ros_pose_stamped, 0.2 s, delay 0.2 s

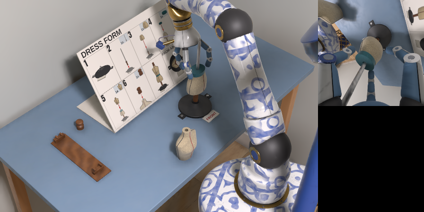R 379 -309 169, -31 15 -94, 11 -98 -19, 82, tips 0 -49 147, 41 24 146, -43 26 146. Base. Camera 7 972 1288, 26 -67 -70, -93 -36 0
pose: {position: {x: 0.3793, y: -0.3089, z: 0.1689}, orientation: {x: -0.982, y: -0.070, z: 0.150, w: 0.086}}
gripper: {position: 0.0822}
thumb: {thumb_x: 0.0000, thumb_y: -0.0494, thumb_z: 0.1466}
index: {index_x: 0.0410, index_y: 0.0238, index_z: 0.1462}
middle: {middle_x: -0.0434, middle_y: 0.0256, middle_z: 0.1464}
base: {forward: 0.0000, left: 0.0000, turn_left: 0.000}

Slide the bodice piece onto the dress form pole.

pose: {position: {x: 0.3820, y: -0.3101, z: 0.1730}, orientation: {x: -0.982, y: -0.070, z: 0.150, w: 0.086}}
gripper: {position: 0.0835}
thumb: {thumb_x: 0.0000, thumb_y: -0.0498, thumb_z: 0.1466}
index: {index_x: 0.0424, index_y: 0.0244, index_z: 0.1468}
middle: {middle_x: -0.0429, middle_y: 0.0252, middle_z: 0.1465}
base: {forward: 0.0001, left: -0.0001, turn_left: 0.000}
